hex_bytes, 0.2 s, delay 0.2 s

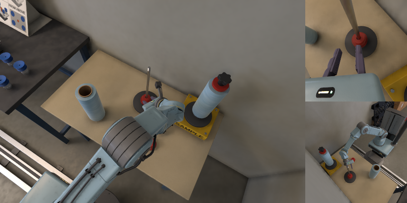R 52 771 417, -42 65 64, 84 0 55, 36. Camera 1648, 6 88 46, 100 -7 0

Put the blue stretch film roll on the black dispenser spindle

9AA62370384672376F800
